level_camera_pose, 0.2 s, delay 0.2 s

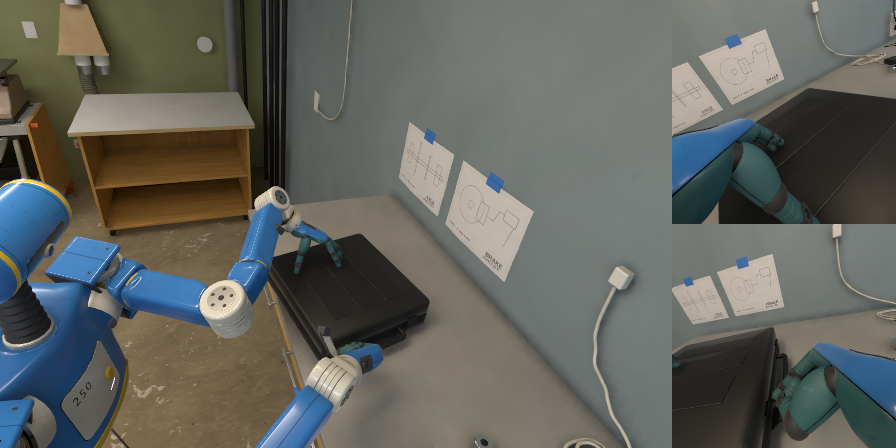R 104 749 626, -20 60 77, 98 7 20, 0, tips 21 44 81, 17 48 124, 6 44 75. L 10 731 885, 15 94 -30, -95 6 -29, 96, tips 16 14 122, 21 -106 124, 4 -109 125. Base. Camera 829, 5 55 83, 100 -8 0
R526687406480560577598507520000t500500500i500500500m500500500 L502683471515594470405506471096t500500500i500500500m500500500 B500500500

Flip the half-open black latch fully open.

R526698408480560577598507520000t501500500i500500501 L503687471514594469405505471091t492493501m498514503
